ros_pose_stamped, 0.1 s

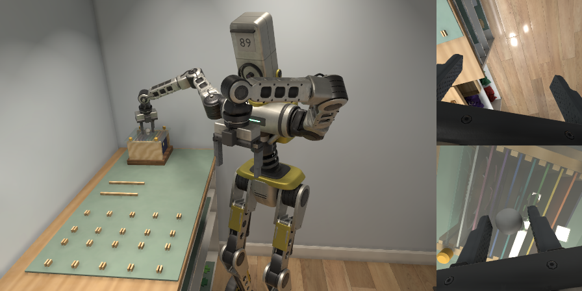R 8 -732 169, -10 -18 -98, -87 50 0, 46. L 500 197 431, 0 0 -100, 0 100 0, 110. Base. Camera 1169 655 860, -72 -56 -41, -60 80 -4
right_pose: {position: {x: 0.0083, y: -0.7321, z: 0.1691}, orientation: {x: 0.499, y: -0.861, z: 0.052, w: 0.089}}
right_gripper: {position: 0.0457}
left_pose: {position: {x: 0.5004, y: 0.1968, z: 0.4309}, orientation: {x: -0.001, y: 1.000, z: 0.000, w: 0.000}}
left_gripper: {position: 0.1100}
base: {forward: 0.0000, left: 0.0000, turn_left: 0.000}

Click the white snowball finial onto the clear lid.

right_pose: {position: {x: 0.0083, y: -0.7319, z: 0.1697}, orientation: {x: 0.499, y: -0.861, z: 0.051, w: 0.089}}
right_gripper: {position: 0.0519}
left_pose: {position: {x: 0.5004, y: 0.1970, z: 0.4306}, orientation: {x: -0.001, y: 1.000, z: 0.000, w: 0.000}}
